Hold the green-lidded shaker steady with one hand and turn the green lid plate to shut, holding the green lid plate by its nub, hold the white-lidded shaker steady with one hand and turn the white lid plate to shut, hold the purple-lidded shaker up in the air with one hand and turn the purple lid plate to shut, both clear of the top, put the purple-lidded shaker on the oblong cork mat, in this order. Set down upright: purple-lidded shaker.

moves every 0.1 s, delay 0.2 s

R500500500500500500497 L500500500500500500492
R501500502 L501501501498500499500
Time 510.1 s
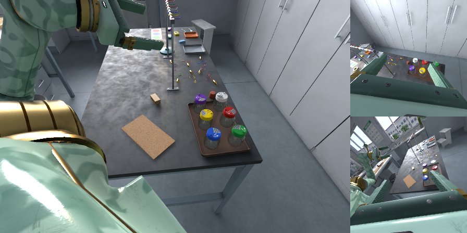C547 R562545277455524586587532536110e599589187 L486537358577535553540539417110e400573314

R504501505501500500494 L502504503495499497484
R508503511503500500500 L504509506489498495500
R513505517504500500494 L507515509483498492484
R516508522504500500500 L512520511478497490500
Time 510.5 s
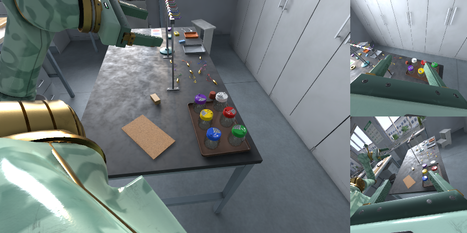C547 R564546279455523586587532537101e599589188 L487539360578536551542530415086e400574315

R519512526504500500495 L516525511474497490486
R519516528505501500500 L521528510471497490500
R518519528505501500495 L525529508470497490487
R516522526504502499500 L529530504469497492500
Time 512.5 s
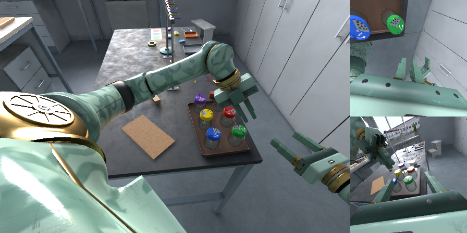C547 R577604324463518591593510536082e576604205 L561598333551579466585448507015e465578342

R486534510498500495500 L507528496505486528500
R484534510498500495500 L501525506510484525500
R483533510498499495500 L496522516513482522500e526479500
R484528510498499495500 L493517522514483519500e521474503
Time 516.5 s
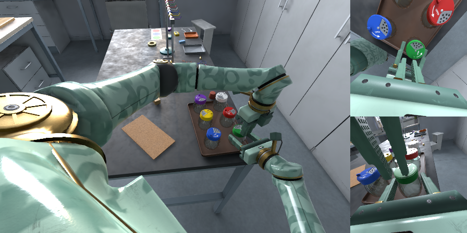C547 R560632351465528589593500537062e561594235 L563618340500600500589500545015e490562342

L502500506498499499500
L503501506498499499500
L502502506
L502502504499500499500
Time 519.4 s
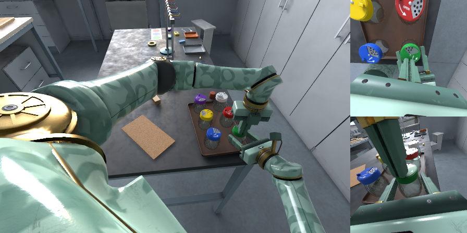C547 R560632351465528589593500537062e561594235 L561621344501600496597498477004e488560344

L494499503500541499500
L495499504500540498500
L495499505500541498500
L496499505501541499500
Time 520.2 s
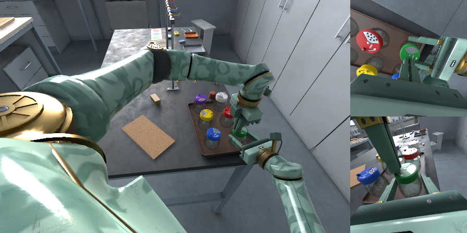C547 R560632351465528589593500537062e561594235 L557622348501600496515496401004e485554346

L499499502500514499500
L499499501500508500500
hold
R500500499 L500499500500501500500
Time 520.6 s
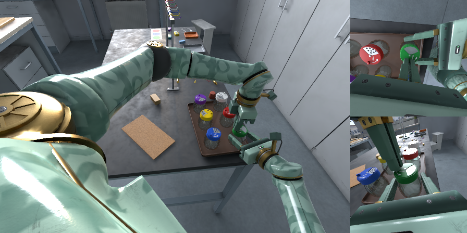C547 R560632351465528589593500536062e561594235 L557622349501600496491496400004e485553347

hold
hold
R500500499500499500520 L499499500500501500511
hold
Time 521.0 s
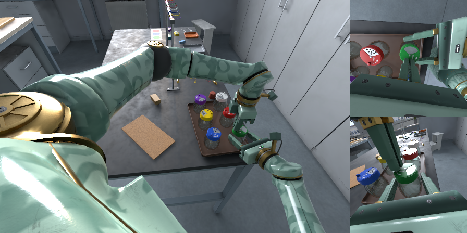C547 R560632351465528589593500536062e561594235 L557622349501600496491496400004e485553347

hold
L500500499
hold
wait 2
R501497496 L500493500501499499500
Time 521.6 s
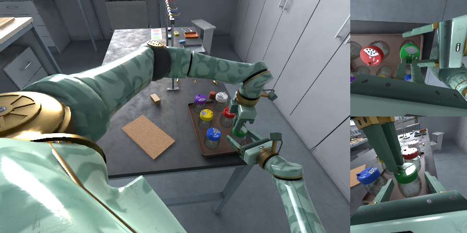C547 R560632351464528589593500537082e561594236 L557622349501600496490496401015e485553347

R503495491 L500488500
R508492482 L499486504501499497500
R510487474500499499500e513520468 L497487510501497493500
R510478469498496498500e520516465 L491489523502494488500
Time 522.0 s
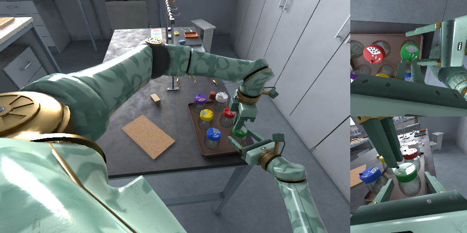C547 R562631347465528589593500537082e563598230 L557618349503600497491497400015e484551348

R507470470496494497491 L484491536503493484529
R501465477494492496500 L481492544504492482500
R496460485493489495460 L480494546503492481540
R493456489491487495460 L480495547502492481524
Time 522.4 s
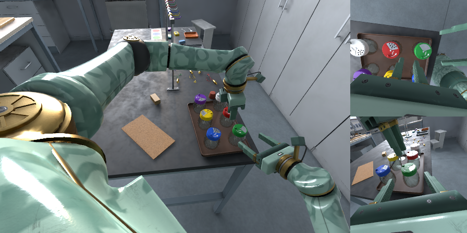C547 R564619335460535585590498543073e574601217 L552613363525597503501502400044e467552351

R492452491490487494460 L481495547502493481503
R491449491491486494467 L483498547502493481500
R491451491491485494500 L486501546502492481500
R492457491491485494500 L492503537501493484500
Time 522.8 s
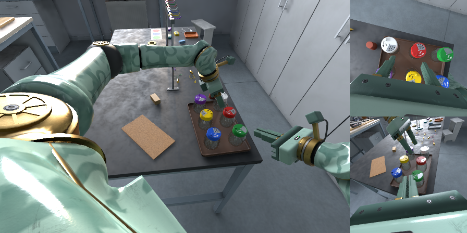C547 R561600330450549571581497559000e587588221 L544612384550586509513503401069e450556351

R493466492492486495500e512465519 L498505524501496488500
R495481494494491497500 L502504511501498493500
R498493497497495499500 L502502503500499496500
L501501500
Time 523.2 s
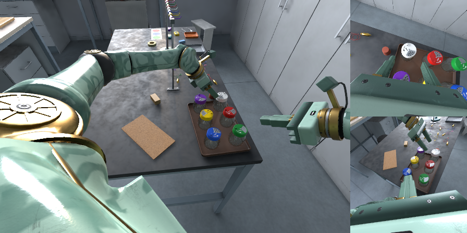C547 R559587327442561555569500573000e593574228 L543613395564575513520500402069e447560349

hold
hold
hold
L504503499
L508506500
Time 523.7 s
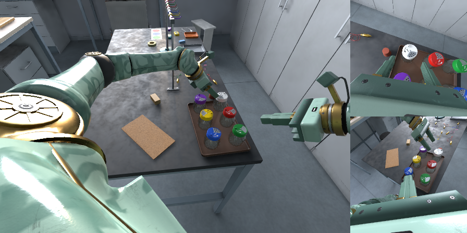C547 R559586327441561553567500574000e593574229 L543614395565574513520500402069e447561349

L513512501
L516516502501500500500
L518518502
L517518502
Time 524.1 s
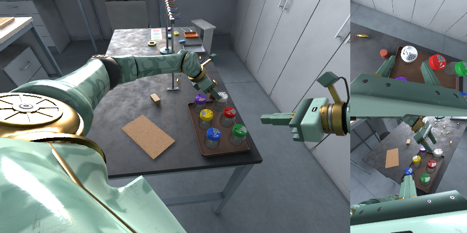C547 R559586327441561553567500574000e593574229 L548619396566574513520500402069e453564349

L514516502
L511513502
L507508502
R499500499 L504504501
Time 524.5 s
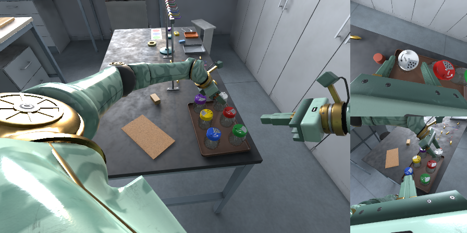C547 R559586327441561553567500574000e593574229 L555626397566574514520500402069e462568347

hold
hold
L500499500500500500470
hold
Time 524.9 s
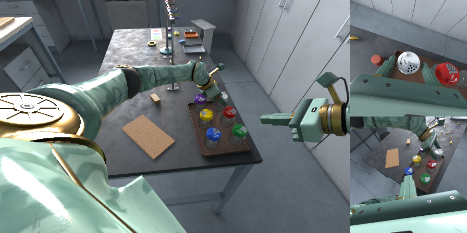C547 R558586327441561553567500574000e593574229 L556627397566574514520500402069e464569347

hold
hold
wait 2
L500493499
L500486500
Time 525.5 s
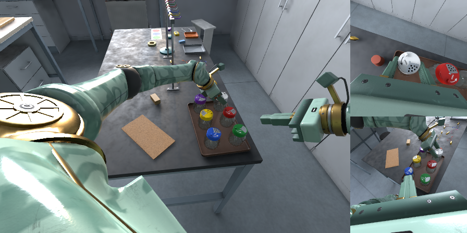C547 R558586327441561553567500574000e593574229 L556627398566574514520500402052e464568347

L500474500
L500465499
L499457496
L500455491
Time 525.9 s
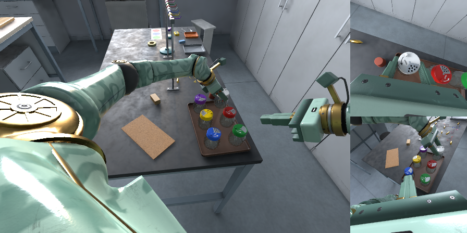C547 R558586327441561553567500574000e593574229 L556617397565574514520500402053e461564349

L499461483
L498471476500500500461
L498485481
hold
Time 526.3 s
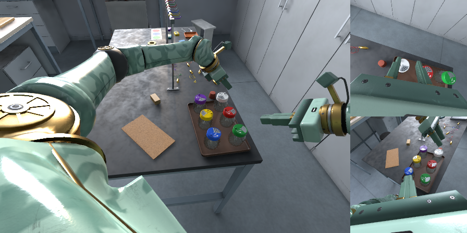C547 R558587327441561553567500574000e593574229 L555601391565574515521501402038e454556351

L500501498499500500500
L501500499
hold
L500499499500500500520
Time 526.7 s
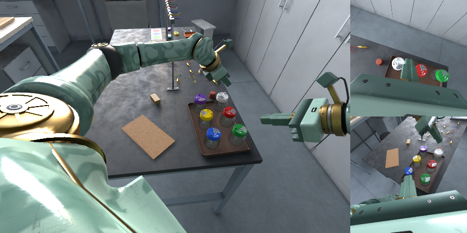C547 R558587327441561553567500574000e593574228 L555600389565574514521500402000e453556351

R499499502500502500500 L497501500
R498498506500505500500 L492504502500500500540
R497497512499510499500 L485509504500500500540
R496495518499516499500 L478513506500500500529
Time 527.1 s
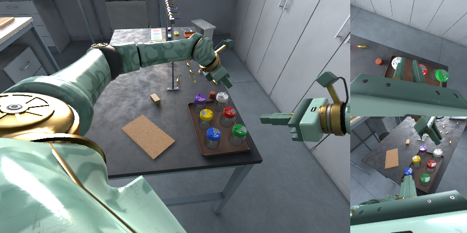C547 R558586328443561555570500572000e593574229 L554601389565574514521500402040e452556351

R495495523499521499500 L476516507
R495495526499524500500 L479518507
R496497523501521500500 L487518506
R497502516501516500500 L496516504500501500500
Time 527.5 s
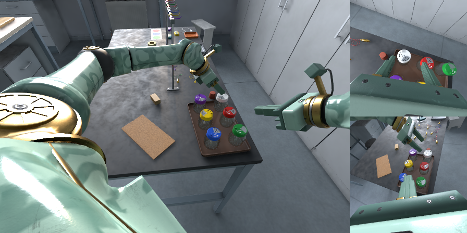C547 R557584338461563568587501549000e589574233 L545608392565574514521500402069e446558350

R499505508501510500500 L502512503
R500504503501506500500 L503508501
R500503501 L502504500
L501501500
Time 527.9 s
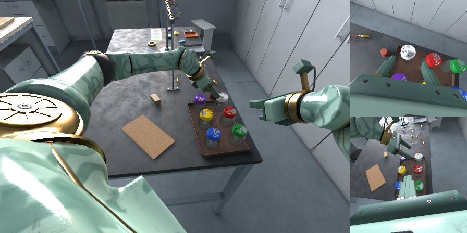C547 R556586342473562574594500534000e586576235 L545613394565574513520500402069e447560349

hold
R500500499
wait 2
L501500500
L503503501
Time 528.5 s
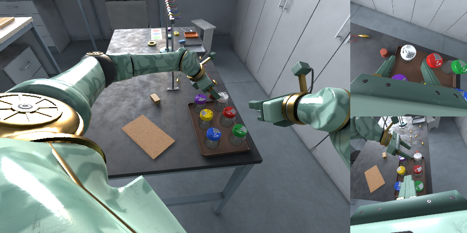C547 R556586342474561574594500533000e585576235 L545614394565574514520500402069e448561349

L506506501
L510511502
L513515504
L516518504
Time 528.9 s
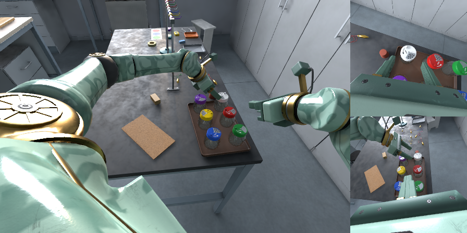C547 R556586342474562574594500533000e585576235 L547616395566574514520500402069e451562349

L516518503
L513516502
L510512502
L507507501
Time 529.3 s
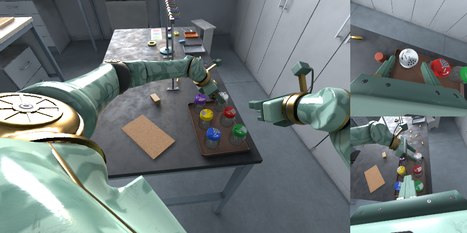C547 R556586342474562574594500533000e585576235 L554624396566574513520500402069e461567348

L504504500
hold
hold
L499499500500499500470
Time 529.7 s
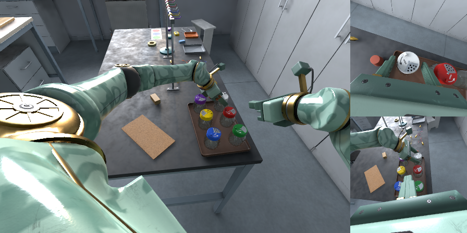C547 R556586342474561574594500533000e585576235 L557627397566574514520500402069e464568347

hold
L500499500500500500500
hold
hold
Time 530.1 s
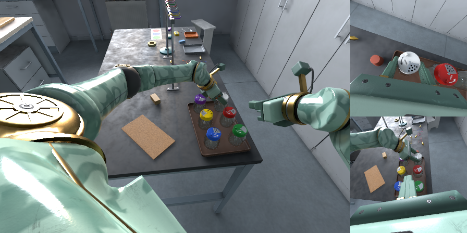C547 R556586342474561574594500533000e585576235 L557627397566574514521500402051e464568347

hold
L500493500
L500485500
L500473500
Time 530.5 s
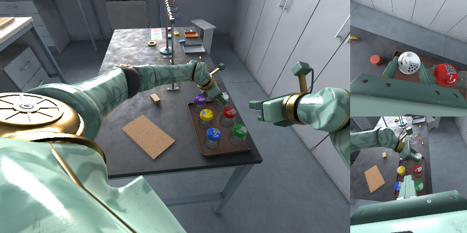C547 R556586342474562574594500533000e585576235 L557626397565574514521500402051e464568347

L500463499500501500500
L500454496500503500500
L500451491500505500500
L499459485499506500500
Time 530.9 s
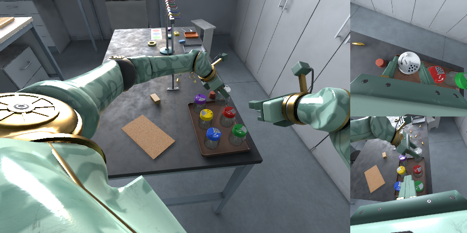C547 R556586342474561574594500533000e585576235 L556612396565575513519500402051e460561350

L499473477499508501500
R500499500 L498486464500512501500
L497494453500516500500
L496498446499518500500
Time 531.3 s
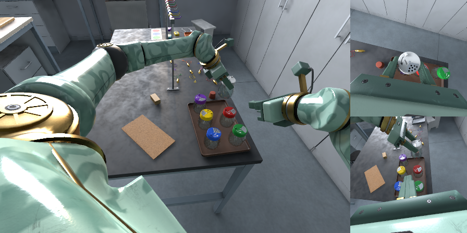C547 R556586342474562574594500533000e585576235 L556599386565575505507501400051e454555351

L496499444499518500500
R500499499 L496499449499516499500
L497499457499514499500
L497499470499512499500
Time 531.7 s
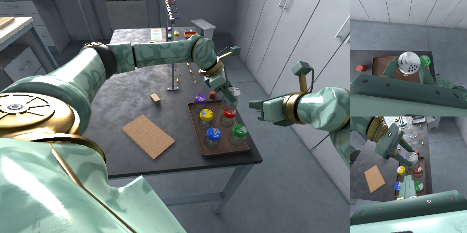C547 R556586343474561574594500533000e585576235 L554599364565575489482500402051e448555350

R500499500 L498500479499509499500
L499499489499505499500
hold
L500499499500501500500
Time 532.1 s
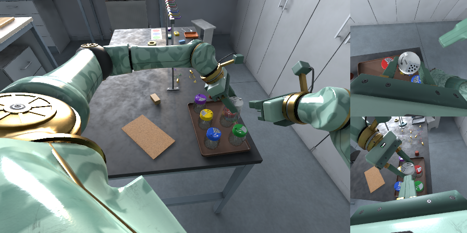C547 R556586343474562574594500533000e585576235 L553599355564574480470500405051e446556350

hold
hold
hold
R498501509
R497503521
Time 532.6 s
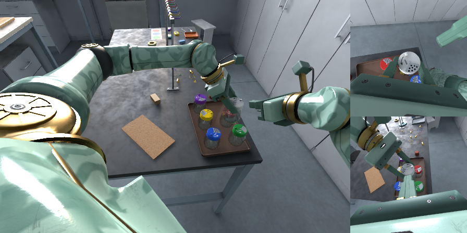C547 R556586343474561574594500533000e585576235 L553599355563574479469500405051e447556350

R495505532500501499500
R495507536e480479526
R496508531e483478522
R498508522501501500500e484486516
